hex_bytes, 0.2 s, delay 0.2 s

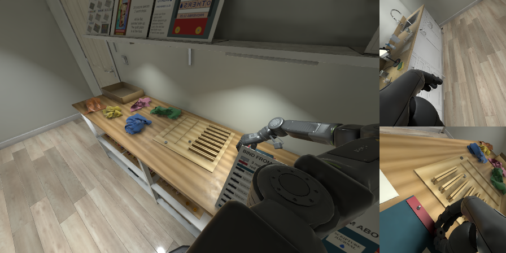R 305 557 462, 0 100 -1, -96 0 27, 12, tips 14 33 124, 24 60 125, 7 62 125, -10 40 61, -21 40 55. L -474 278 -138, 0 100 0, 96 0 -29, 96, tips 15 12 123, 21 -106 124, 4 -106 125, -13 -107 122, -28 -104 102. Base. Head -43 39. Camera 622, 0 62 78, 100 0 0

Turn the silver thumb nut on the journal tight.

80080180580980B842E117E178881C80A84C81480284080F8017FA8127FE7FE80D8017FC802800800800000800800800800800800800800800800800800800800800800800800800800
